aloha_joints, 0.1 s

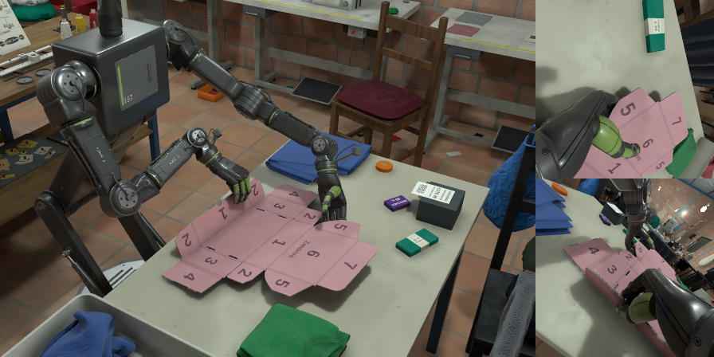R joints 32 6 -78 106 -13 -90 71, 386 86 51, 19 2 -98, 97 14 19, 1, tips 16 38 125, 20 55 126, 4 51 124, -12 47 121, -28 49 109. L joints 52 16 -41 42 75 -52 88, 682 97 72, 26 -93 -24, -37 -33 87, 70, tips 15 -4 125, 20 -89 125, 4 -89 125, -13 -89 121, -27 -92 108. Torso joints 437. Base. Camera 1168 -1151 1059, -41 73 -54, 87 50 2
[0.907, 0.276, -0.718, 0.731, 1.301, -0.899, 1.544, 0.73, 0.015, -0.004, 0.125, 0.020, -0.089, 0.125, 0.004, -0.089, 0.125, -0.013, -0.089, 0.121, -0.027, -0.092, 0.108, 0.559, 0.112, -1.364, 1.843, -0.226, -1.569, 1.234, 0.01, 0.016, 0.038, 0.125, 0.020, 0.055, 0.126, 0.004, 0.051, 0.124, -0.012, 0.047, 0.121, -0.028, 0.049, 0.109, 0.437, 0.000, 0.000, 0.000]

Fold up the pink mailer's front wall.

[0.907, 0.275, -0.718, 0.730, 1.301, -0.899, 1.544, 0.73, 0.015, -0.004, 0.125, 0.020, -0.089, 0.126, 0.004, -0.090, 0.126, -0.013, -0.089, 0.121, -0.027, -0.092, 0.109, 0.560, 0.114, -1.361, 1.845, -0.223, -1.569, 1.233, 0.11, 0.016, 0.032, 0.125, 0.020, 0.063, 0.126, 0.004, 0.059, 0.125, -0.012, 0.055, 0.121, -0.028, 0.058, 0.109, 0.437, 0.000, 0.000, 0.000]
